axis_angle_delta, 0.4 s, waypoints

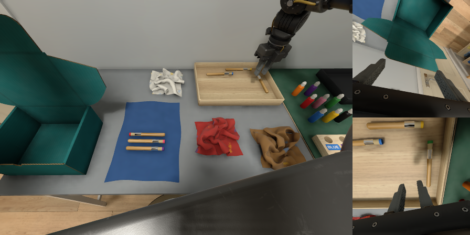R 549 -507 98, 0 0 -100, -3 -100 0, 26. L 470 287 466, 40 13 -91, -3 99 13, 110. Base. Head -14 55. Camera 120 -17 513, 56 -14 -82, -24 -97 0

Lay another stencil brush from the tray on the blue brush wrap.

right position: 1.2 -5.6 -1.3; rotation: -0.06 -0.02 -1.00 9.4
left position: 0.0 0.0 0.0
base: 0.0 0.0 0.0
